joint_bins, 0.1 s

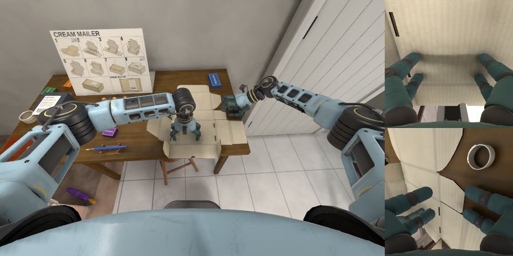R joints 69 39 -93 58 -47 58 -93, 568 -159 26, 4 69 -72, 3 -72 -69, 39, tips 19 -28 112, 19 28 112, -19 28 112, -19 -28 112. L joints 67 21 -89 92 -112 84 -18, 435 28 16, 0 0 -100, 0 -100 0, 85, tips 18 51 131, 19 -50 131, -19 -51 131, -19 51 131. Torso joints 675. Base. Head 0 58. Camera 120 -1 581, 53 0 -85, 0 -100 0

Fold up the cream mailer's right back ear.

128 126 128 126 128 128 128 90 128 128 128 128 128 128 128 128 128 128 128 128 128 128 128 128 128 128 128 191 128 128 128 128 128 128 128 128 128 128 128 128 128 128 128 128 128 128
